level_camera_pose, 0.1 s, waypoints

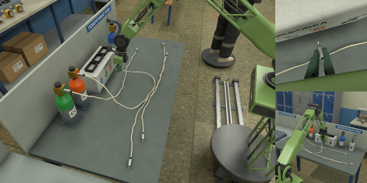R -122 748 970, -17 98 5, 27 0 96, 13. Base. Camera 797, 0 69 72, 100 0 0
R469687492483598505527500596013 B500500500

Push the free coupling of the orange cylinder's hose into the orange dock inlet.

R469688493483598505527500596000
